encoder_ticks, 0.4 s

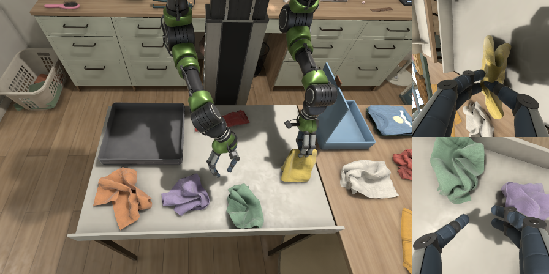R joints -15 -10 95 36 -68 67, 460 -75 90, 46 0 -89, 30 -94 16, 34, tips 0 -26 145, 12 25 146, -12 25 146. L joints 4 -23 108 0 -83 -4, 403 235 104, 67 -1 -74, -74 1 -67, 0, tips 0 14 144, 12 -1 147, -12 -2 145. Torso joints 801. Base. Camera 828 -177 868, -55 5 -83, 4 100 3
1877,1933,3132,2453,1272,2816,34,0,-26,145,12,25,146,-12,25,146,2092,1784,3282,2051,1103,1998,0,0,14,144,12,-1,147,-12,-2,145,801,0,0,2048

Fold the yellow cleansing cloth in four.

1877,1933,3132,2453,1272,2816,35,0,-26,145,12,24,146,-12,25,146,2100,1727,3283,2054,1169,1989,0,0,1,139,12,11,141,-12,7,141,801,0,0,2048
